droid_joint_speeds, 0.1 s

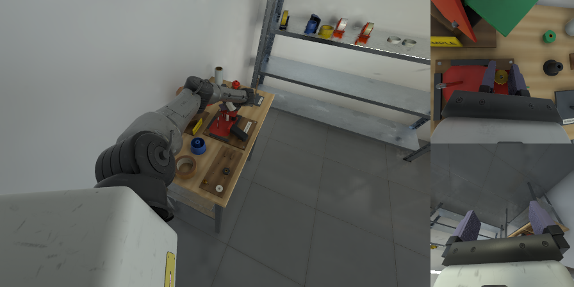R joints 102 34 -94 86 -80 87 -47, 597 -165 423, 7 9 -99, -98 -16 -8, 94. L joints 30 69 -57 47 49 -84 -54, 268 822 102, -57 47 -67, 64 77 0, 26. Torso joints 499. Base. Head 86 54. Camera 165 73 788, 4 58 -81, 100 -7 0

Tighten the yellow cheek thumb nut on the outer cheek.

[0.00, -0.01, 0.00, -0.03, 0.00, 0.00, -0.01, 0.00, -0.57, 0.62, -0.21, 1.20, -0.44, 1.07, -0.14, 1.00, -0.001, 0.000, 0.000, 0.00, 0.00, 0.00]
